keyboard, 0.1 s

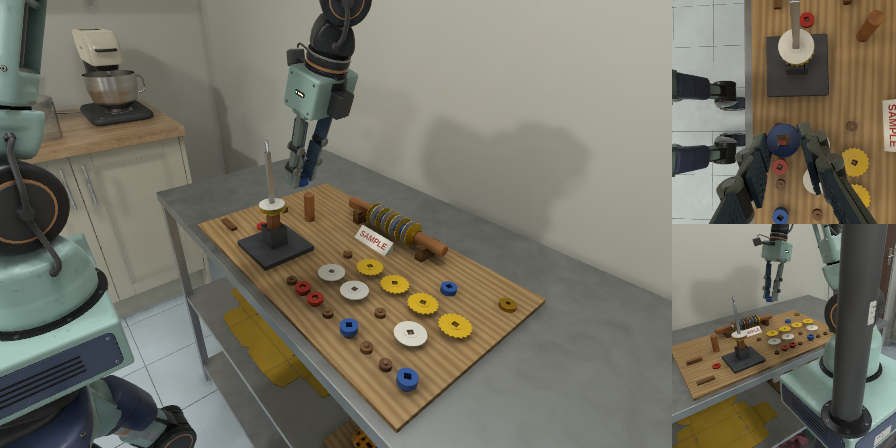R -58 258 626, -24 95 18, 61 0 79, 30. Base. Camera 510, 0 50 86, 100 -1 0

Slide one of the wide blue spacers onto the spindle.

> a10 r13 w16 x10
